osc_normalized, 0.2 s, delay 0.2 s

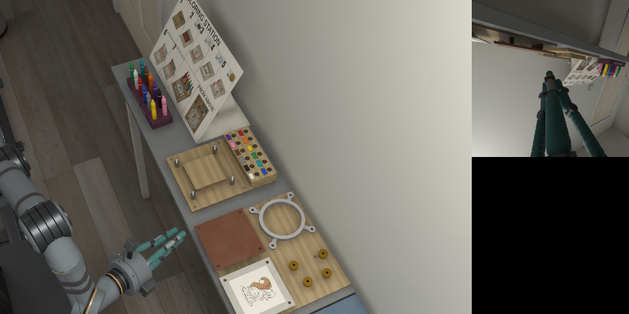R 500 -379 943, 89 39 -24, -42 49 -77, 19. Base. Camera 283 -1078 2295, 28 52 -81, 90 -43 4

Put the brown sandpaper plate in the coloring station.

[0.031, -0.072, -0.118, 0.230, -0.046, -0.254, 0.71, 0.000, 0.000, 0.000]
